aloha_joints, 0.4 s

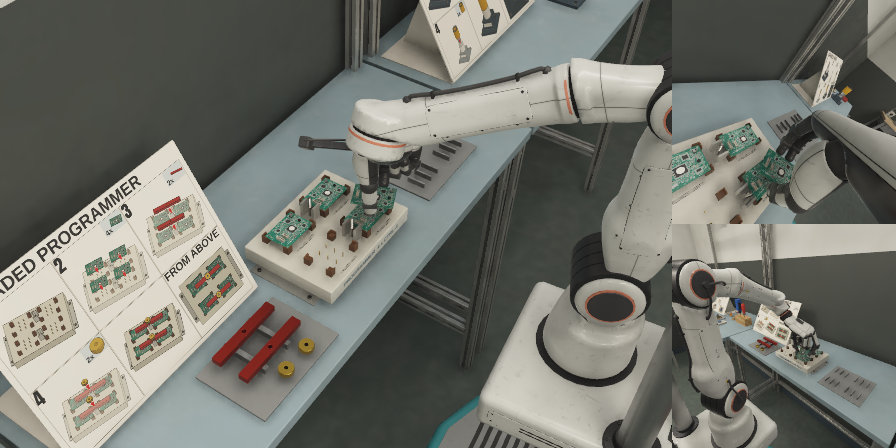R joints -16 -9 122 -65 84 78, 485 -18 100, 0 -2 -100, 32 -95 2, 49, tips 22 30 177, 34 101 178, 9 100 178, -14 58 88, -30 56 80. Torso joints 396. Base. Camera 20 961 1121, 34 -61 -71, -88 -48 0
[-0.283, -0.158, 2.126, -1.133, 1.469, 1.364, 0.36, 0.022, 0.030, 0.177, 0.034, 0.101, 0.178, 0.009, 0.100, 0.178, -0.014, 0.058, 0.088, -0.030, 0.056, 0.080, 0.396, 0.000, 0.000, 0.000]

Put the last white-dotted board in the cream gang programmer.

[-0.312, -0.289, 2.237, -1.011, 1.125, 1.106, 0.25, 0.022, 0.034, 0.176, 0.034, 0.100, 0.178, 0.008, 0.098, 0.177, -0.015, 0.058, 0.087, -0.029, 0.056, 0.080, 0.396, 0.000, 0.000, 0.000]
